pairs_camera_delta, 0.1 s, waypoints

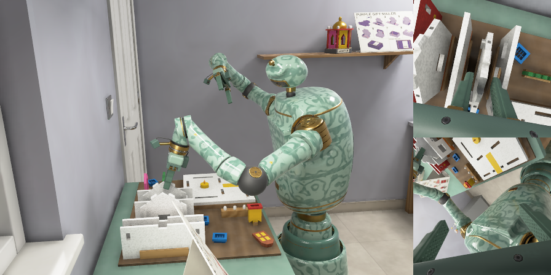R 87 -201 1739, 15 84 -52, 39 44 81, 110. L -138 161 1298, -31 92 22, -8 -26 96, 28. Base. Camera 1479, -3 -96 -28

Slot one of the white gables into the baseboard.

R: position x=+0 y=+0 z=+1 | L: position x=-6 y=+16 z=+4 rotation rx=+0.3 ry=+0.3 rz=-0.7 | base forward=+0 left=+0 turn_left=+0.0
